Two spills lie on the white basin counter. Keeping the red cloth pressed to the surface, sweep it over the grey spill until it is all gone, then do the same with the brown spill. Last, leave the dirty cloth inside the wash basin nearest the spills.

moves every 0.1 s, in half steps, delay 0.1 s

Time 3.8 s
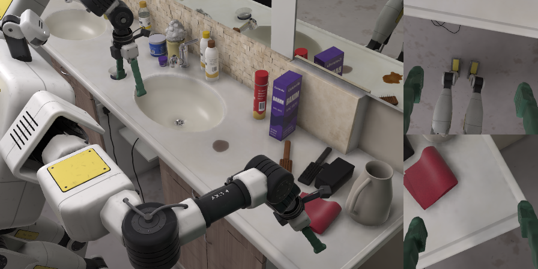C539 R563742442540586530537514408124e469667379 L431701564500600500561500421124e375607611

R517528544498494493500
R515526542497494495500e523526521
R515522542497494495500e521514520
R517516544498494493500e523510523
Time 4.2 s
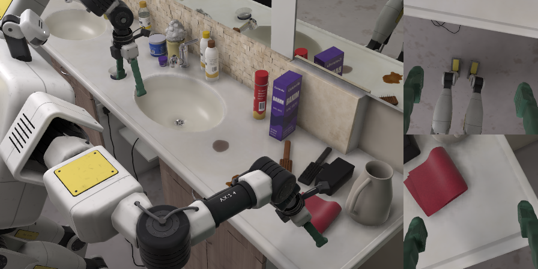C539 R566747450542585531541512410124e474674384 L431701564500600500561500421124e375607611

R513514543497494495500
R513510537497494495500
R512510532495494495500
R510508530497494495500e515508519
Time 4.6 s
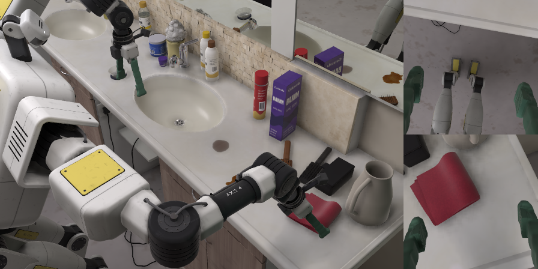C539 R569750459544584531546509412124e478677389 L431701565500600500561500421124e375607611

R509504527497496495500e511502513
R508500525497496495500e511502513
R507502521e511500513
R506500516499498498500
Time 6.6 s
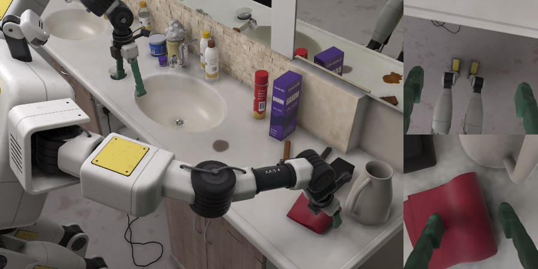C539 R588772477528589535564510424077e498684426 L431701565500600500561500421124e375607611

R504518501
hold
R500504500498500499500
hold
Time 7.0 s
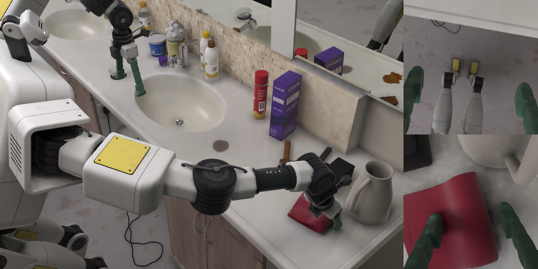C539 R589774478528589535564510424077e498686430 L431701564500600500561500421124e375607611

hold
R500506500500500500500
hold
hold
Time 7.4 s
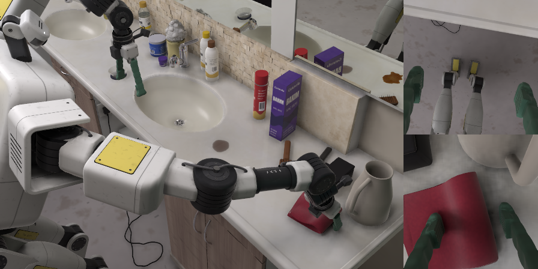C539 R589775478528589536565510424077e498686430 L431701564500600500561500421124e375607611

R500508500
hold
hold
hold
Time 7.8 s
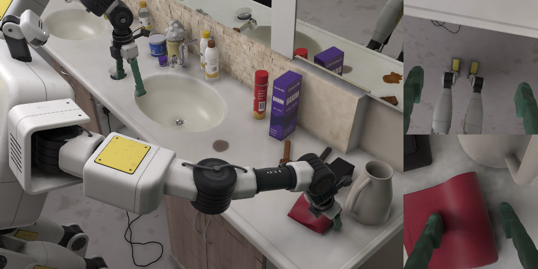C539 R589775478528589536565510424077e498686430 L431701564500600500561500421124e375607611

R500508500498500499489
hold
R499508502498500499478
hold
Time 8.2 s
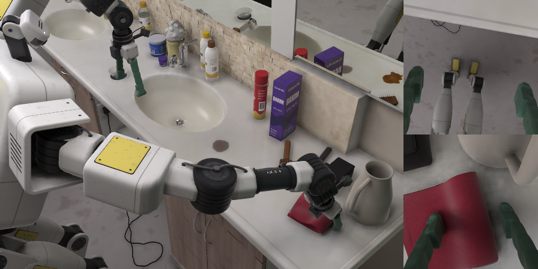C539 R589775478528589536565510425074e499686430 L431701564500600500561500421124e375607611

R500508500498502499474
R499508498
R499510498496500499490
R498510499498500499490
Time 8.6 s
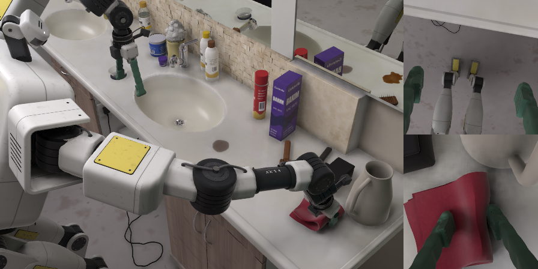C539 R588774479528589536565510424043e498686430 L431701565500600500561500421124e375607611

R496510501498500499490
R496510501498500501490
R495510503499500502490
R495510503499500502490
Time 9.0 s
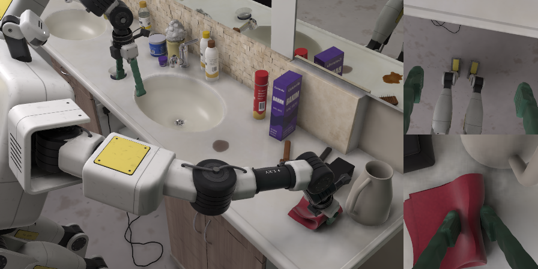C539 R588774479528589535565509424026e498686430 L431701564500600500561500421124e375607611

R494508500498500501490
R494510500498500501490
R497510497500500500493
R497510495500500500494
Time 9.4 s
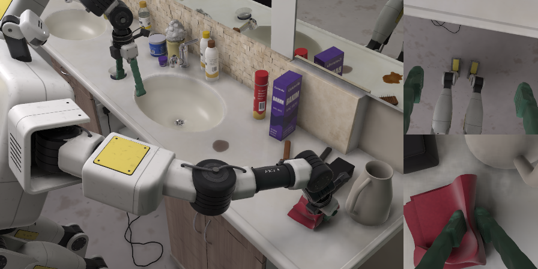C539 R587774480528589535565509424011e498686429 L431701565500600500561500421124e375607611

R497510495498500501495
hold
hold
hold
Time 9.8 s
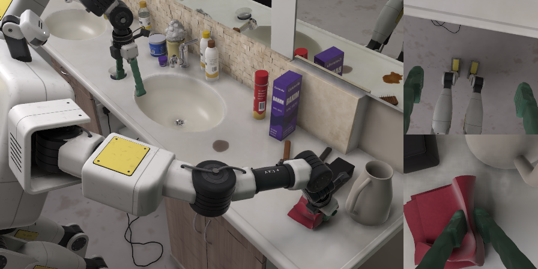C539 R587774480529589535565509425009e498686428 L431701565500600500561500421124e375607611

R499486498498504499500
R494466498498508499500
R491442502499512498500
R486422506497516495500
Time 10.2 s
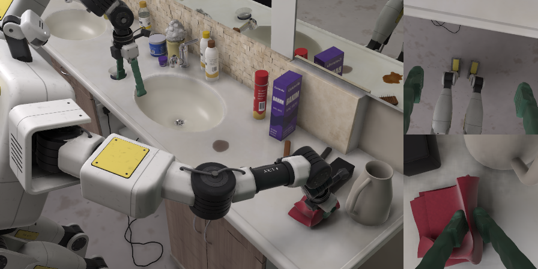C539 R587770480530589534563508423008e497685425 L431701564500600500561500421124e375607611

R476412510497518495500
R469416514497518495500
R462424516497516495500
R457434519497516495500
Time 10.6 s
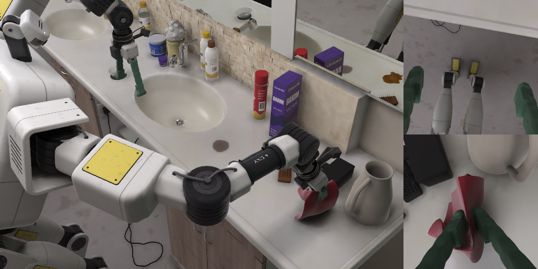C539 R581750483539588527551503414008e495679416 L431701564500600500561500421124e375607611

R459446520499514498500e498476491
R464456519499512498500
R472468513498510499500
R481480509498508499500
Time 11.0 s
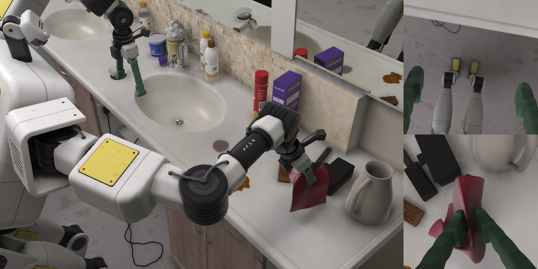C539 R572738486545587522543500410008e494675413 L431701564500600500561500421124e375607611

R490490506
hold
hold
hold
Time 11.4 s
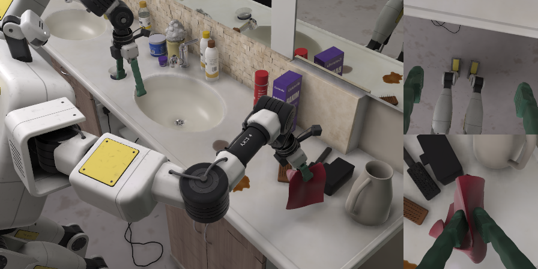C539 R570736487545587520541500409008e494674413 L431701564500600500561500421124e375607611

hold
hold
hold
hold
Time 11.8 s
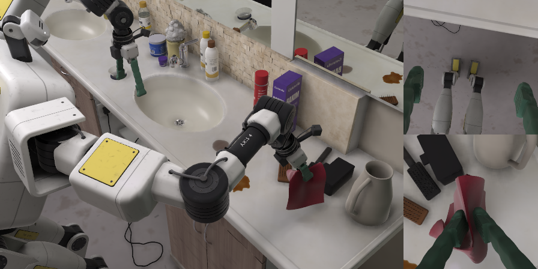C539 R570736487545587520541500409008e494674413 L431701564500600500561500421124e375607611

hold
hold
hold
hold
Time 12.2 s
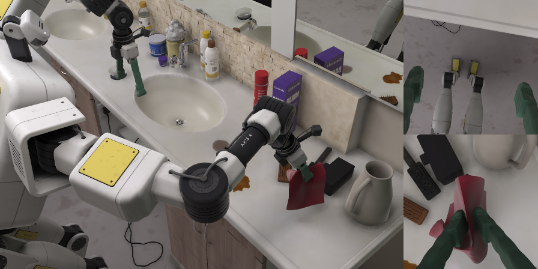C539 R570736487545587520541500409008e494674413 L431701564500600500561500421124e375607611

hold
hold
hold
hold
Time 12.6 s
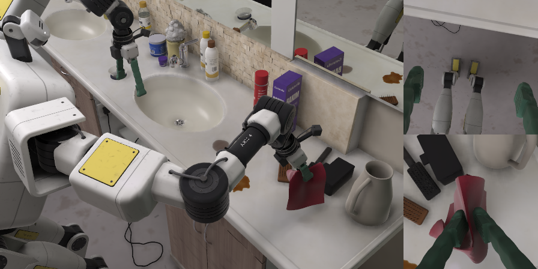C539 R570736487545587520541500409008e494674413 L431701564500600500561500421124e375607611

hold
hold
hold
hold
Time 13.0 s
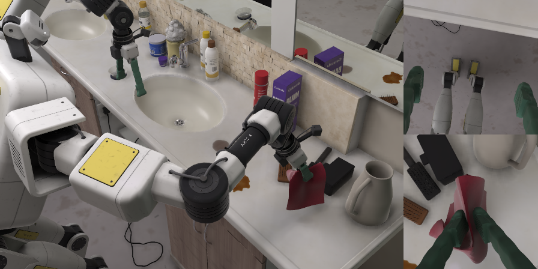C539 R570736487545587520541500409008e494674413 L431701564500600500561500421124e375607611

R484500520500496500500 L500492516496494499500
R468500541500490500500 L500484535490486497500
R453498564500484500500 L498480553487480494500
R442496579500480500500 L495478563485478494500
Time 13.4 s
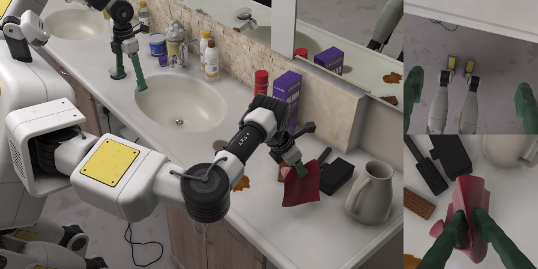C539 R566737493544587523546500411008e495674414 L431699569502600495567495426124e372607615

R437496584500478500500e510488524 L494478567483478493500
R438498582500476500500e511482528 L492480566483476495500
R437496584500476500500e512490532 L488482565483476495500
R439498585500476500500e513486537 L486484567485476494500
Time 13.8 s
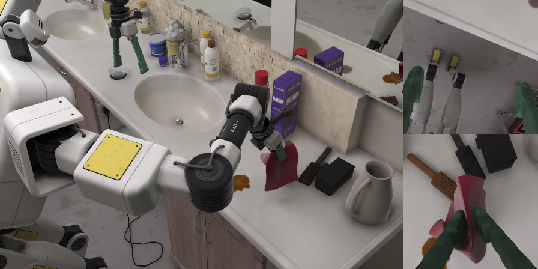C539 R554736509541587529558500418008e497673420 L430694582507599485577485438124e359611631

R438500587499476502500e513486541 L481488567485476496500
R438498587499476504500e515490552 L479490567485476496500
R440500587497478503500e514478562 L475492566485474496500
R442500588497478503500e512476568 L473494565483474495500
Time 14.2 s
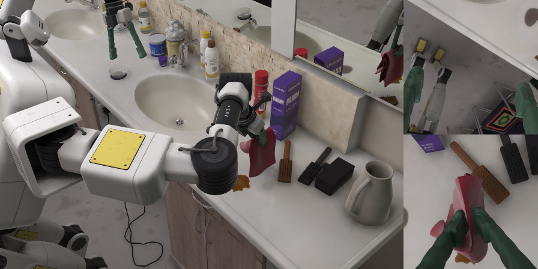C539 R538736531534587535573500431008e500670431 L425691599517595474587473459124e344618644

R442500588495480505500e510474577 L470496564483476495500
R443504586495480505500e506474583 L466502563485476496500
R444500588495480505500e502480582 L466502561485476496500
R445506586495480505500e499492587 L463506558484476498500
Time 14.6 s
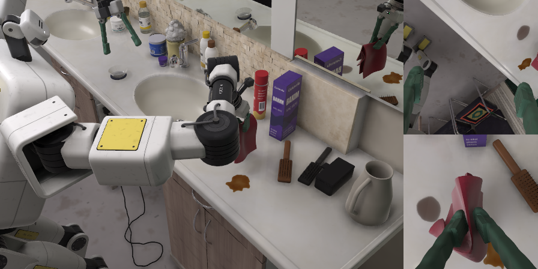C539 R525736550526590536582499443008e502664448 L418691613526590466592466480124e327626653

R447516585495480505500e495500592 L461506558484476498500
R450532582495482505500e490506587 L459508557483476495500
R455554571493488504500 L456510554483476495500
R463570558493492504500 L454510552485476496500
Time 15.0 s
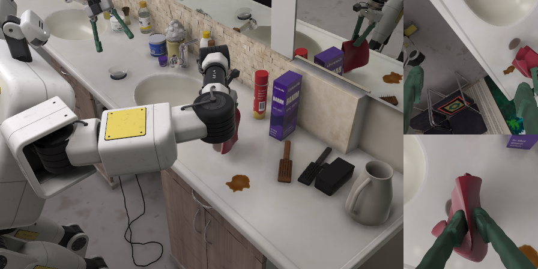C539 R514741569518592534589500454008e501664468 L409692626536584460592462503124e309637657

R475588537490496506500 L451516549484476498500
R488590520490498506500 L452516547484476498500
R493586509491498504500 L450518544484476498500
R498572501493500502500 L447518541485476496500
